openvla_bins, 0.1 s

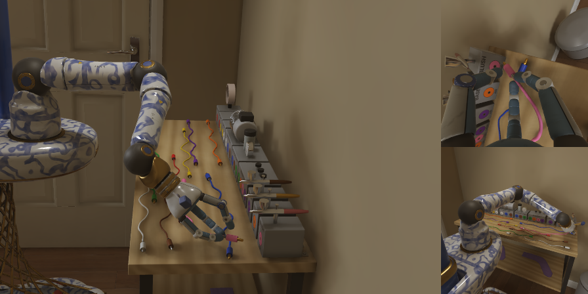R -2 199 1213, 73 68 6, -64 65 41, 18, tips 0 -32 146, 10 2 147, -8 3 146. Base. Camera 660, 6 -93 -35

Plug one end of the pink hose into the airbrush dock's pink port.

130 129 128 129 115 122 4 128 128 128 128 128 128 128 128 128 128 128 128
